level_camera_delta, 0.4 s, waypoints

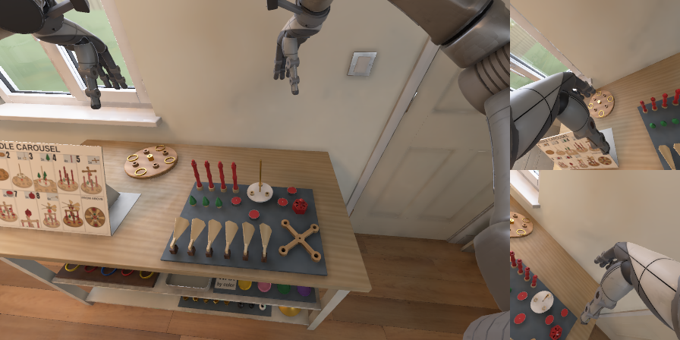R 78 162 531, 0 100 0, -16 0 99, 104, tips 9 -10 133, 25 112 135, 7 113 135, -11 113 131. L -332 163 455, 0 100 0, 16 0 -99, 104, tips 9 10 133, 25 -112 135, 6 -113 135, -11 -113 131. Base. Camera 1388, 0 66 75, 100 0 0

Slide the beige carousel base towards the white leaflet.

R502500500 L502499500500500500500 B506525493
